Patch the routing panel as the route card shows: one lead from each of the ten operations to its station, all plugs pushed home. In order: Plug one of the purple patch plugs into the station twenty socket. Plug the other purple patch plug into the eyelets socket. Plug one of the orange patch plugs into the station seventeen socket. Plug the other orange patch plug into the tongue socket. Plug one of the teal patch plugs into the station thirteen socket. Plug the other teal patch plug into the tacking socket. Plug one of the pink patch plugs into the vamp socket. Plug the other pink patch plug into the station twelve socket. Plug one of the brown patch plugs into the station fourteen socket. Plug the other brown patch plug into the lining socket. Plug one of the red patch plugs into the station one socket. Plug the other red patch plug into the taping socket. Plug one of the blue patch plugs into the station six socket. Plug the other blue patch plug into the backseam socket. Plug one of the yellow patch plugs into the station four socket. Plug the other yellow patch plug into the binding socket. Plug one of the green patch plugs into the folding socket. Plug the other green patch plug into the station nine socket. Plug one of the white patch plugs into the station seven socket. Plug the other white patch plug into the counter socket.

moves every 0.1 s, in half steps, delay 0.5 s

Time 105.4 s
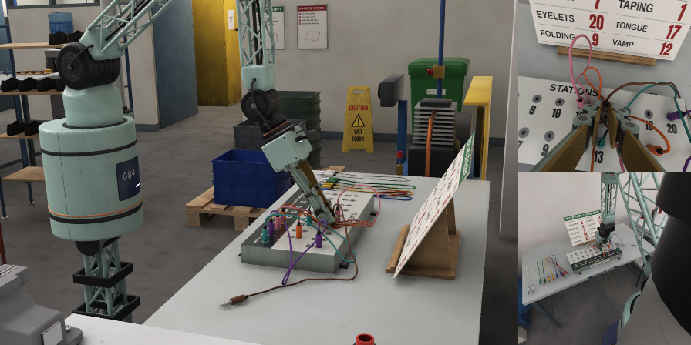C515 R540637643548586482466500406014e485447666

hold
R495488502500498500500
R485466505499496504500
R483438506496488509500
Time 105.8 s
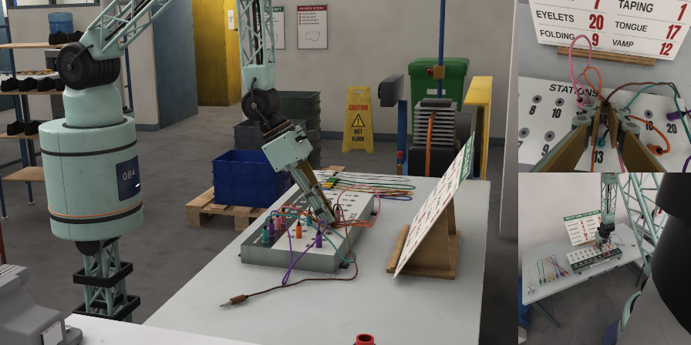C515 R540637643548586482466500406024e485447666

R487414506494480517500
R489402496491476522500
R486404482491476524500
R478424457490478526500
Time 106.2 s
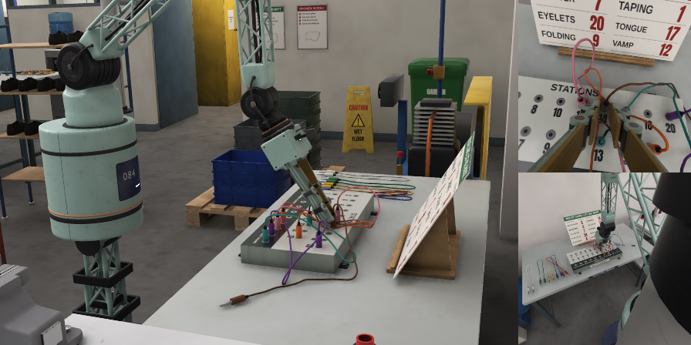C515 R539635644548586482466499406021e484446667

R462454432490482531500
R453482416492486533500
R450498406493486534500
R450502402493488536500
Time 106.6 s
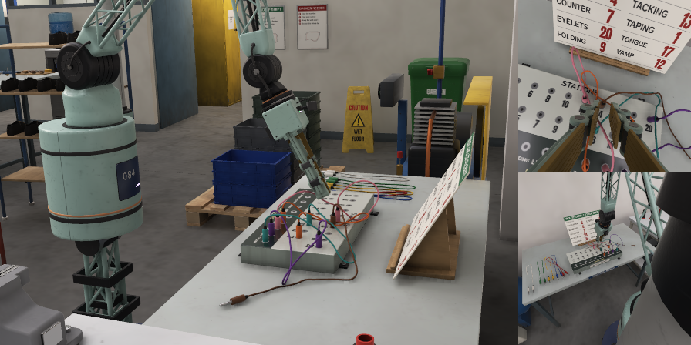C515 R535614643539591484484489402021e469426676

R449506405493488536500
R450510408491488535500
R446508406490488537500
R447510405490488537500
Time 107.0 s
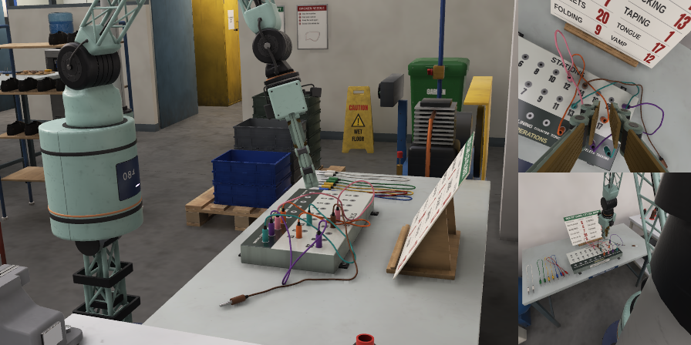C515 R527608630522596482498482402021e463422674

R449512405488490536500
R445512408488490536500
R445512408488488538500
R446514406488490538500
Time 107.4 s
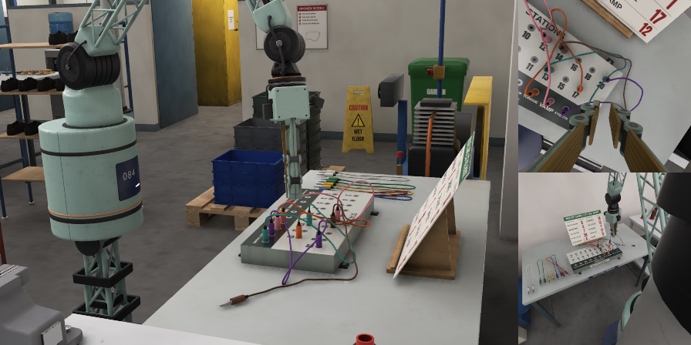C515 R516609610500598481513481403021e463426665

R447518409488490536500
R451534415488488536500
R459556428490486537500
R476574452490484537500
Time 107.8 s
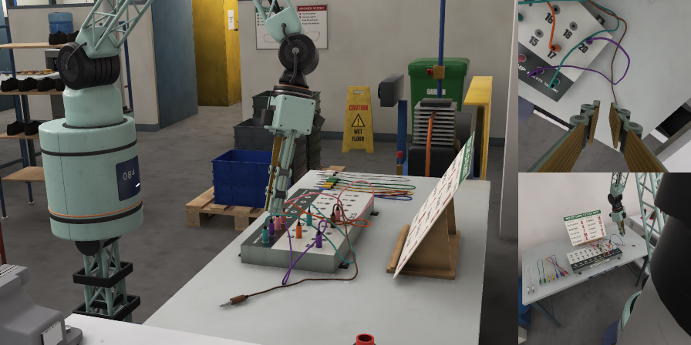C515 R503611588475594476528483406021e468438653

R489586474493482536500
R497584492492482531500
R501576498494482528500
R499560502494484521500
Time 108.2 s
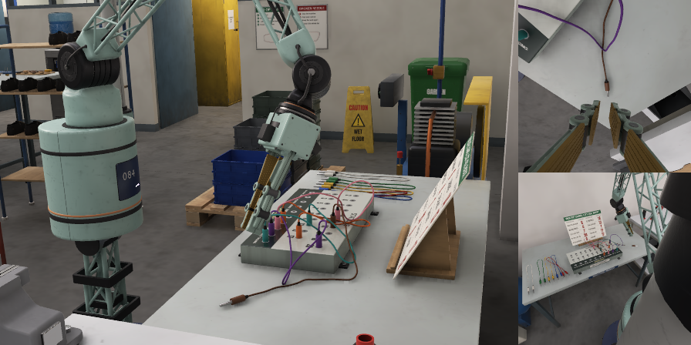C515 R493616572457586471538487408021e472449645

R501546503495490513500
R500530500498494506500
hold
hold
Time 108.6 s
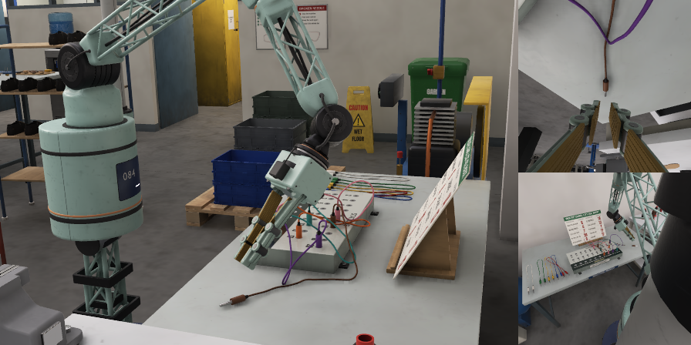C515 R491635567441572463552498414021e488478639

R500500500498500499500
hold
hold
R493516497491498513500
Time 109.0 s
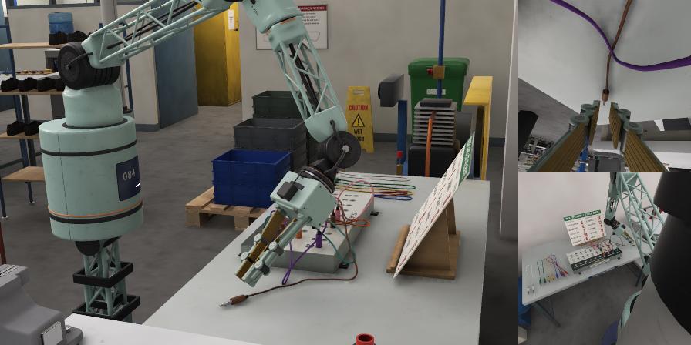C515 R491642567438567459556500417021e492485640

R487530495484496526500
R489544496484494526500
R488536493485496518500
R491528495490496509500
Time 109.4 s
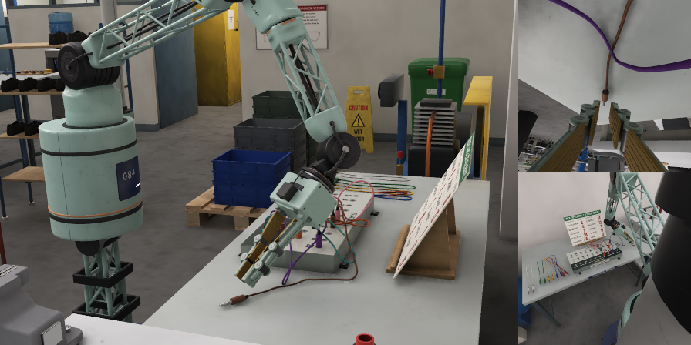C515 R491642567438567458556500417021e492486640

R497520497496498505500
R497506501
hold
hold
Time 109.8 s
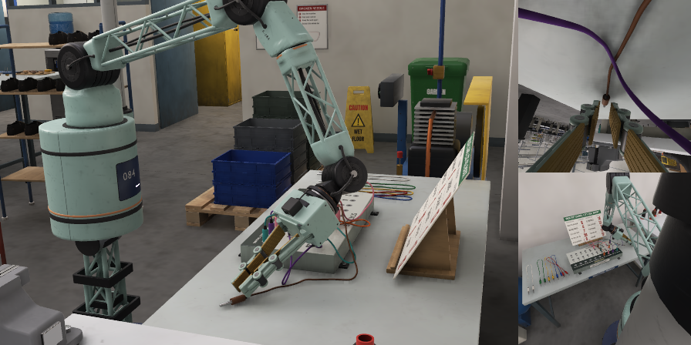C515 R488648566431554452557501418021e498499640

R500502500500498500490
R500502500500498500490
R500502500500500500490
hold
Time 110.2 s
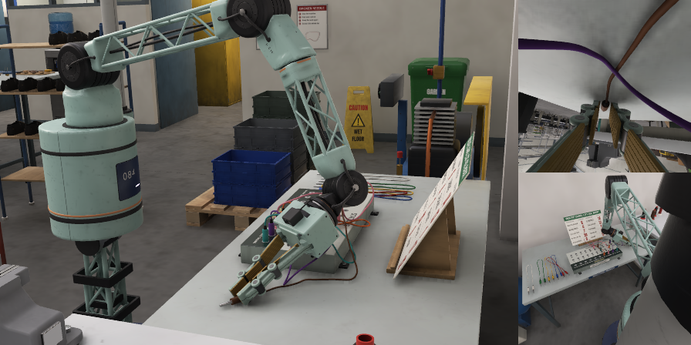C515 R488651565429550450558500418021e500506640

R500502500500500500493
R500502500500500500493
R500502500500500500493
hold
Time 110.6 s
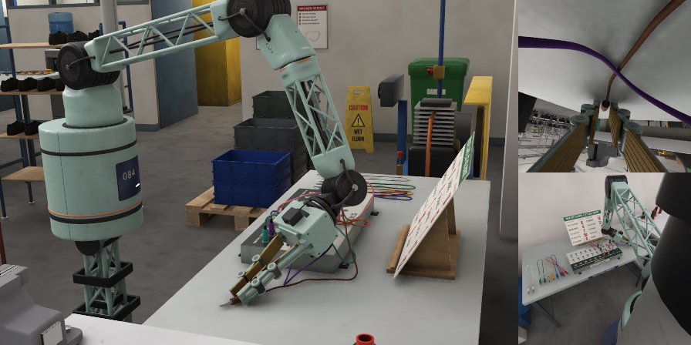C515 R487651565430550449558500419014e500506640

hold
hold
R500474500502500494500
R498446499503500486500
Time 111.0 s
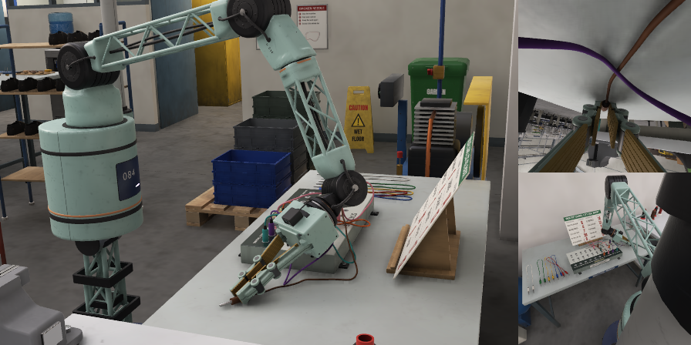C515 R487651565429550449558500419014e500506640

R496420500504502478500
R496410499506504474500
R496404500506506472500
R494404500504506472500
R498408512504504472500
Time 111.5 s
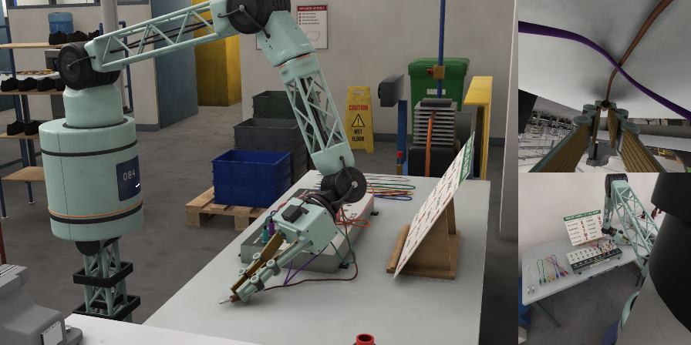C515 R488648565431551449559498419014e500504641

R505412532506502472500
R511426556508500473500
R517450577513498473500
R522470592515498473500
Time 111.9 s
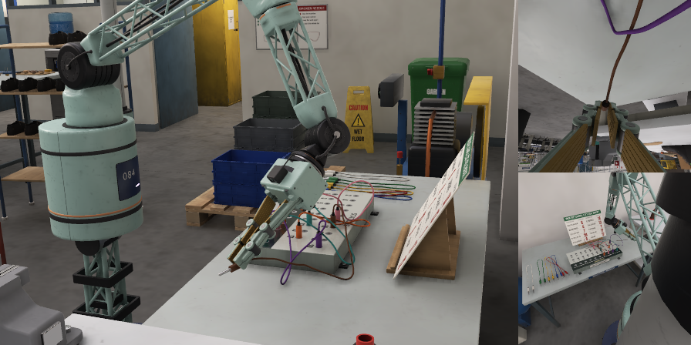C515 R487629565442565450557488419014e489476643

R526482600517498472500
R527488603520498471500
R525488602520500469500
R525488602521500467500
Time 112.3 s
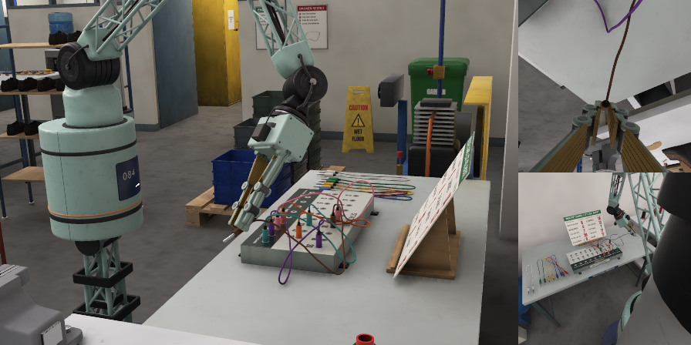C515 R488612574458577452555479419014e476449650

R524490604524502466500
R523492603524502466500
R523494601526502467500
R525496602525504469500
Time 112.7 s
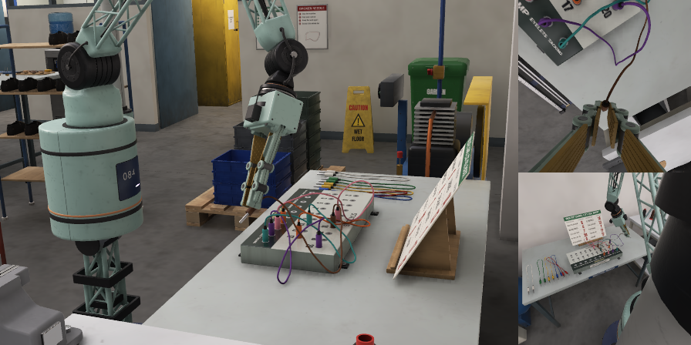C515 R495607599479589459551474418014e466428665

R525498602525506469500
R524502606525506469500
R522504605526506467500
R520512610525508469500
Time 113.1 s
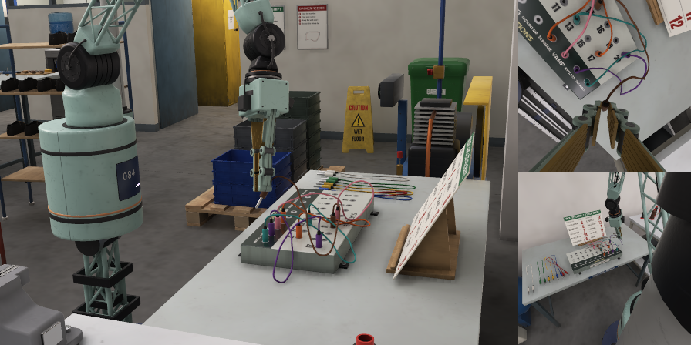C515 R500605618499595469545472415014e459420672

R517520612523508468500
R523518607522508470500
R524518606523508473500
R524534595526508478500
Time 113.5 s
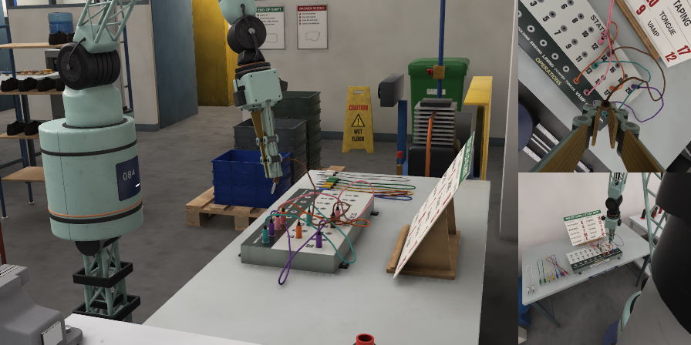C515 R506602639519597482535476409014e452412678

R521562574524510481500
R515582544523514485500
R506582517520516488500
R499566504514512492500
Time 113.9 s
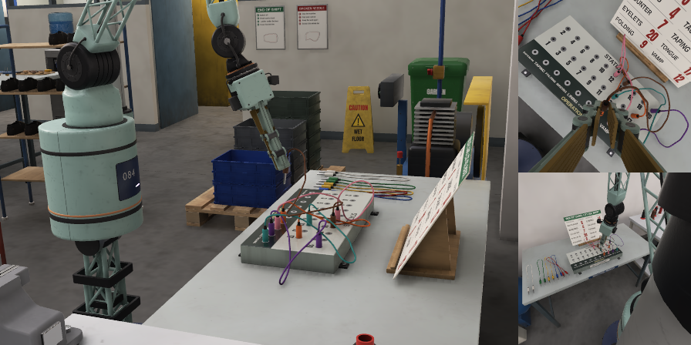C515 R511603662538592493523482404014e453411682

R499550497510506497500
R501532498
R498514499502502501500
hold
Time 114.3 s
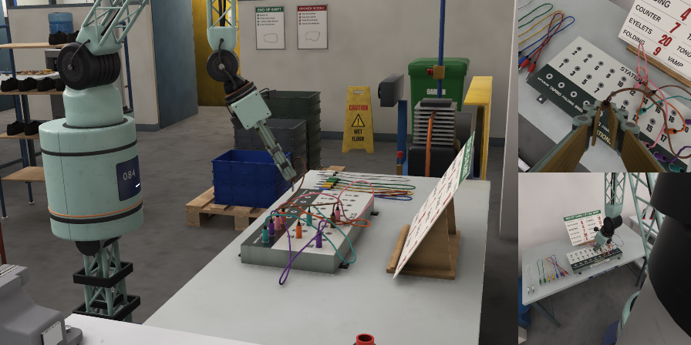C515 R515616676549587501512495401014e467422679

hold
hold
R500512500
R500524500
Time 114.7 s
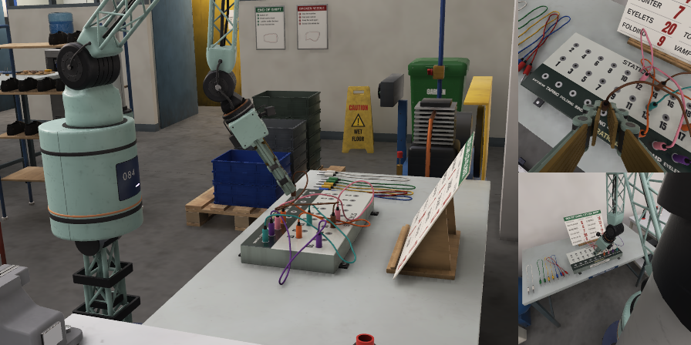C515 R515626676551586504508500400014e476435670

R503530499
R500526500
R498522499
R497522501
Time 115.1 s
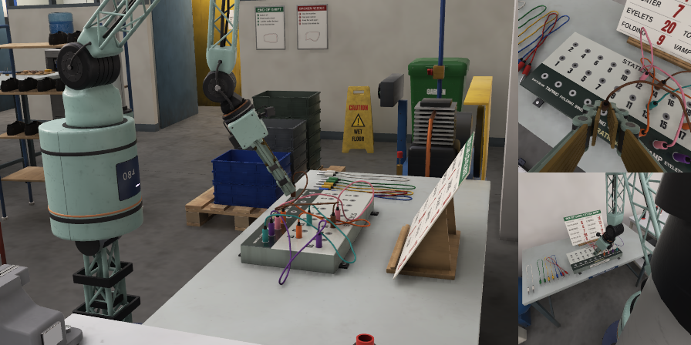C515 R515626676551586504507500400014e477436670

R498522499
R500524500
R500522500
R500526500
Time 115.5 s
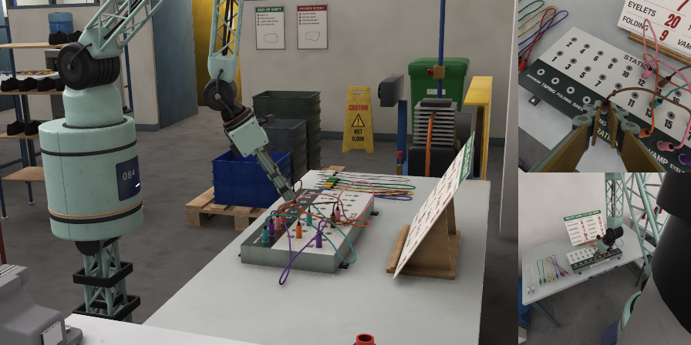C515 R515632675551586504507500400014e481442667

R500522500
R500514500
R500504500
R500498500
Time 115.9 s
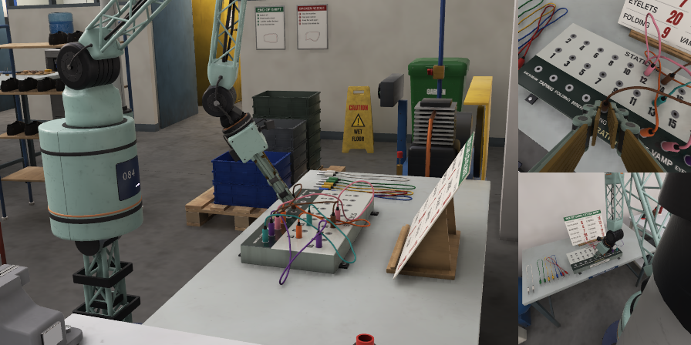C515 R515635675552585504507500400014e483445666

hold
hold
R500498500500500500510
R500498500500500500507
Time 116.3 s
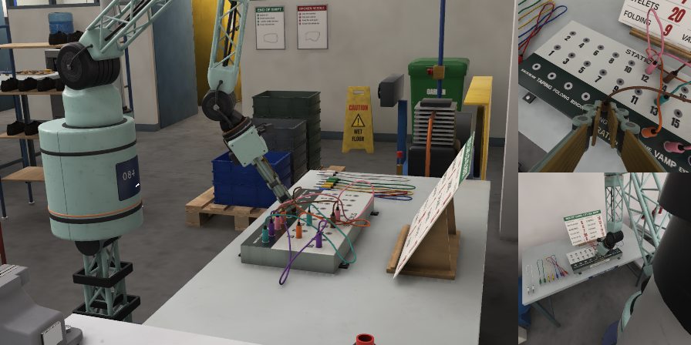C515 R515637675552585504507500400014e485448664

hold
hold
R494486500499500502500
R485464501498502506500
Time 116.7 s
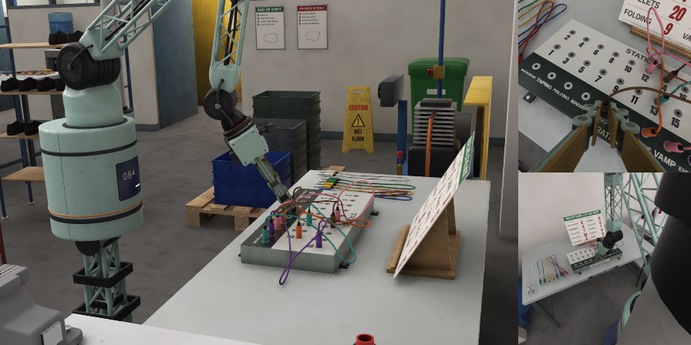C515 R515637675551586503507500400014e484447665

R482442502494504510500
R489432502492506516500
R497426503492508521500
R505420510493508523500
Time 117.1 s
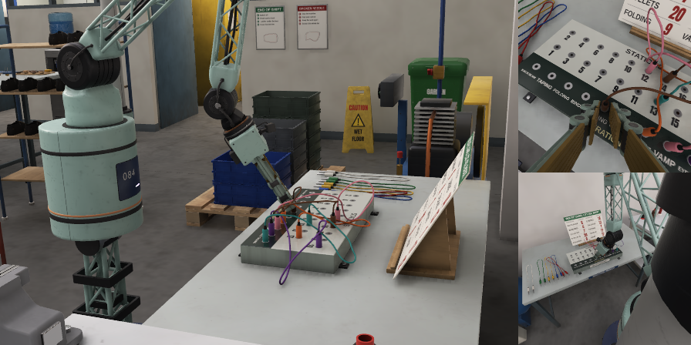C515 R515636675550586503507500400021e483446666

R513416522493508525500
R529434548494506528500
R540460573499502530540
R552486588502500533540
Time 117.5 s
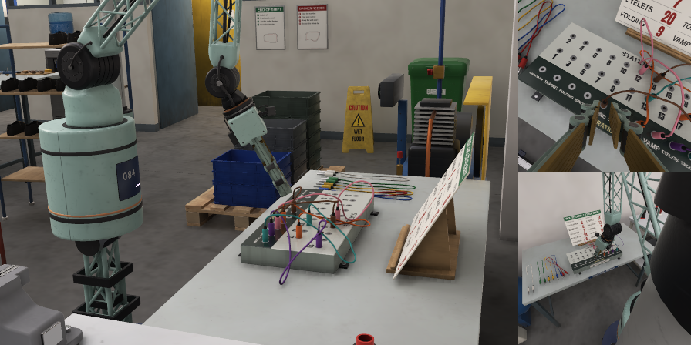C515 R512624676544590498504497400021e476433675

R552500588502500535540
R551510595503500536540
R551512595506500534528
R548512591507500533500
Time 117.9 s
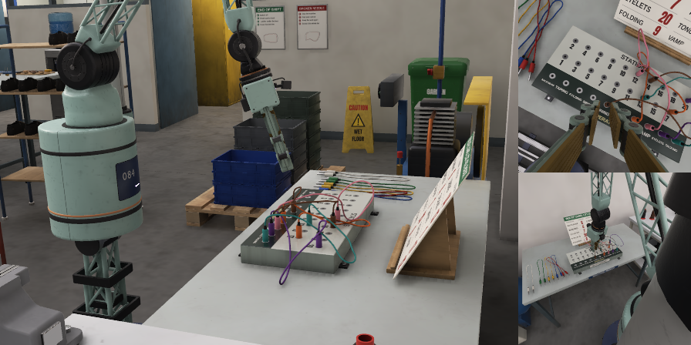C515 R515609683527596494500493400021e464414696

R550514592507500533500
R550516592506500534500
R551516590506500534500
R549522590506498534500
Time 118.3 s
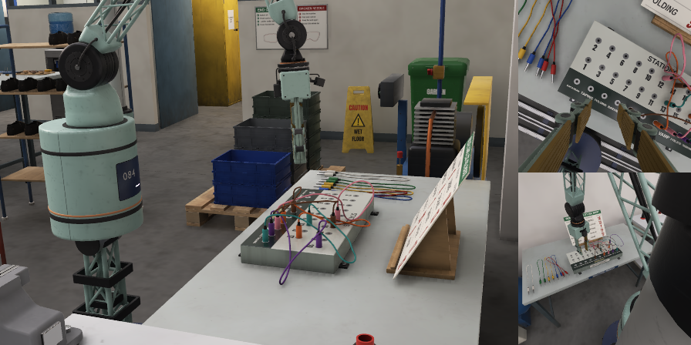C515 R528609705498600495501495400064e476420716

R546530586506498534500
R539544571505498532500
R530558550504500529500
R521566534502500529500
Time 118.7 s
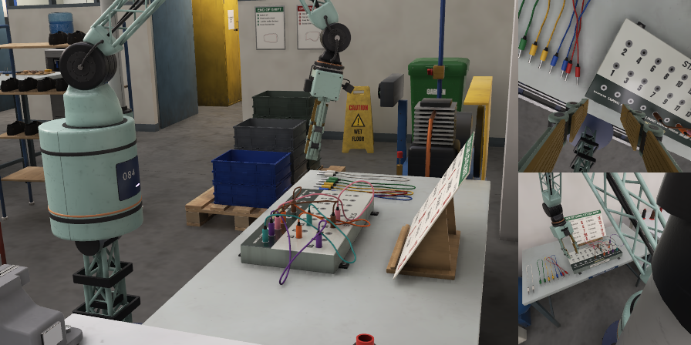C515 R537611722475597497501497400066e488430725

R514570520502502529500
R507572509502502529500
R504572501501502526500
R504570501500502523500
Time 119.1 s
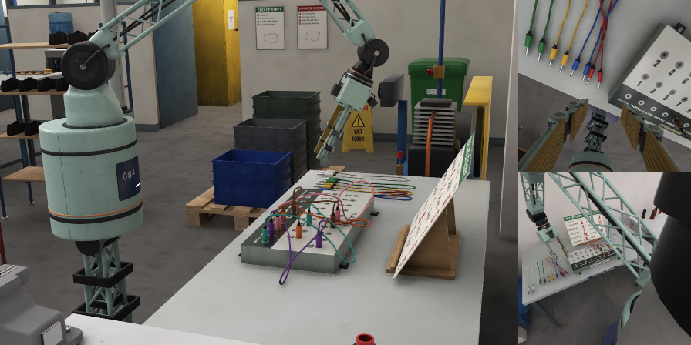C515 R547617738452588498503499400066e506453736

R500556500500502517500
R500540500500502511500
R498522499
hold
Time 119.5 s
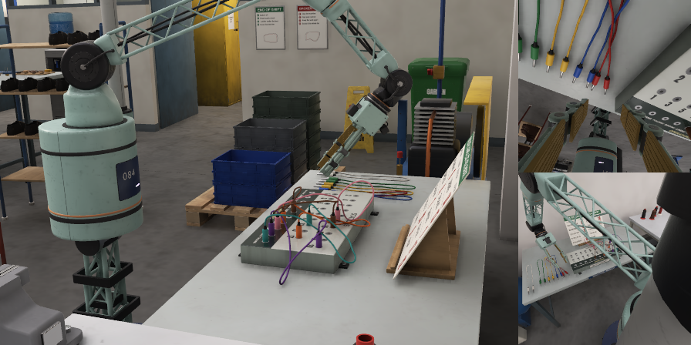C515 R550631742434575498503500400066e520481739

hold
hold
R494514498501500515463
R491526496500500528460
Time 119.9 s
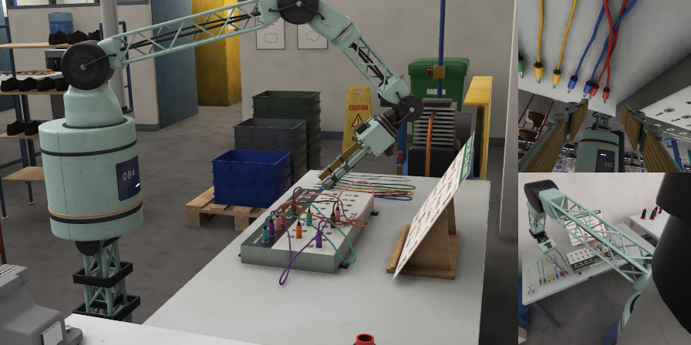C515 R550641742425566499502500400066e527503739

R493528497499500525460
R494508500499500513465
R498500499
hold
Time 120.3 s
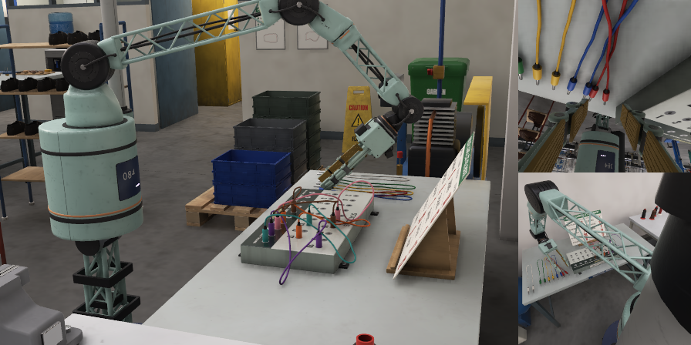C515 R550642742425566499501500400066e528504739

hold
R500502500
R496514500500502504500
R491530501500502511500
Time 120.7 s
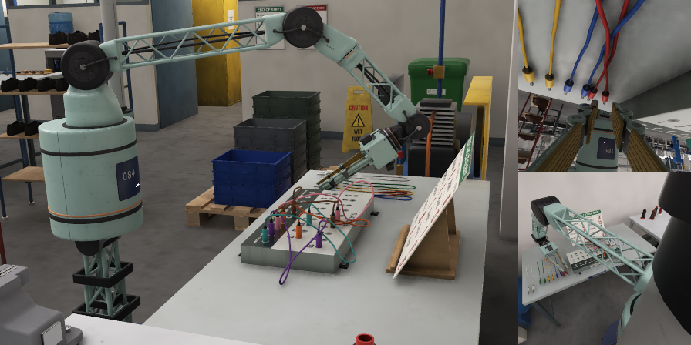C515 R549646742417555499502500400021e531521738

R491532501500500511500
R493520502
R496508500499500502479
hold
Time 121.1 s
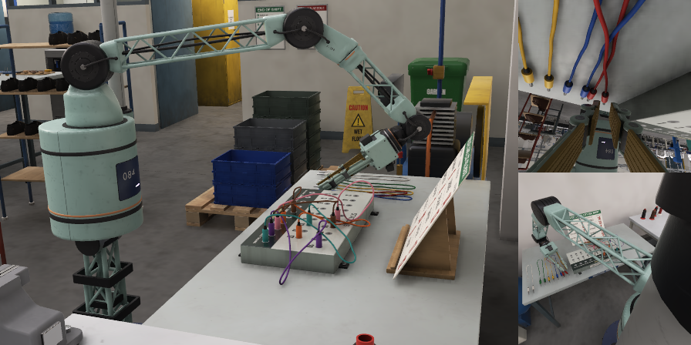C515 R548646742416555499501500400021e531521738

hold
hold
hold
hold
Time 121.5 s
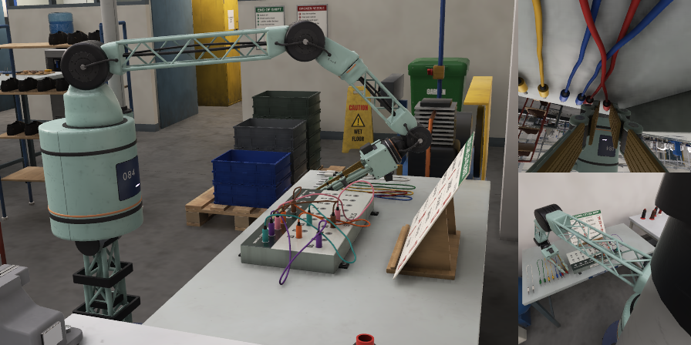C515 R547651742413550499501500400020e532531738

R500478500501500492500
R498454499500502483500
R496440499499502474500
R496440499501504470500
R496438499500504472500
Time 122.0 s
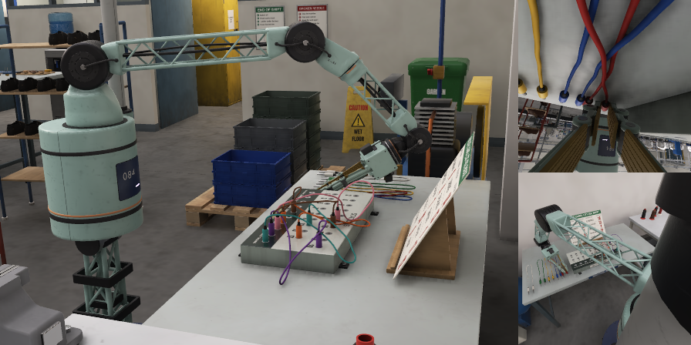C515 R547651742413550499501500400014e532531738

R494438498500504472500
R494438498503504471500
R493438495503504471500
R491438495501504470500
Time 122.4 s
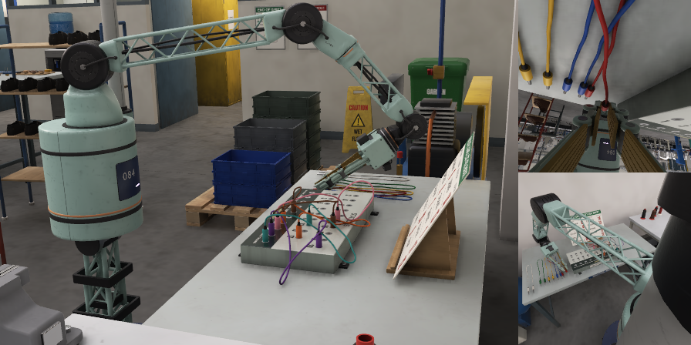C515 R546644742419558500500500400014e530513738

R491438495501506470500
R493438491500506468500
R497438486500508466500
R499442480500510466500
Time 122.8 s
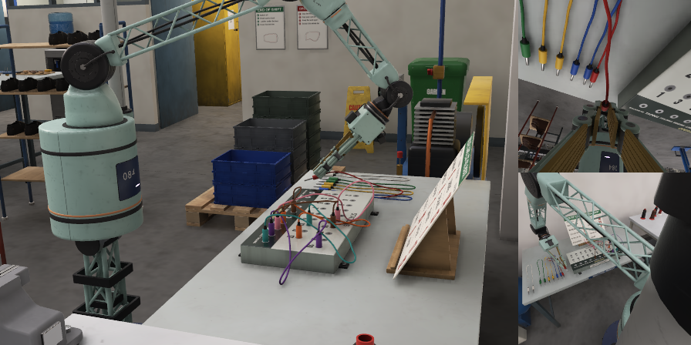C515 R545631741432574503497501400014e521483736

R504450472500510466500
R507462464500512466500
R511470461498512465500
R511478459498514467500
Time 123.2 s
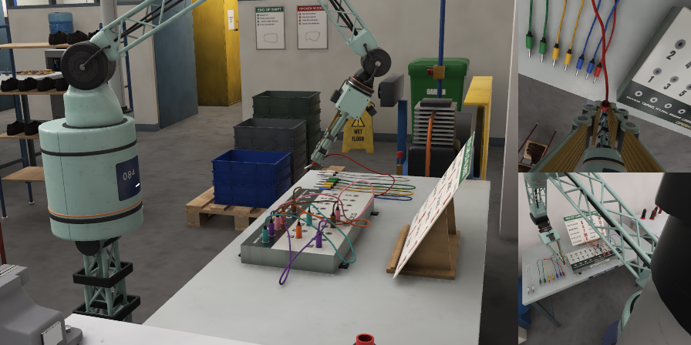C515 R543617739455589505493502400014e503448733

R514484458496514466500
R516492459494514466500
R514496458494514466500
R516502459491514467500
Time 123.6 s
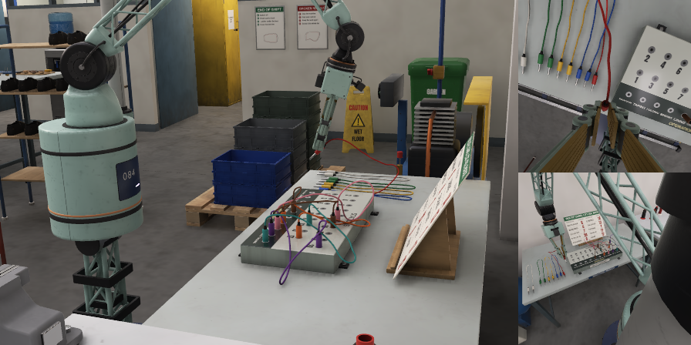C515 R543608734477597508486505401014e490433728

R516512459489514468500
R512524468488512470500
R510532478489510472500
R504544484488508476500
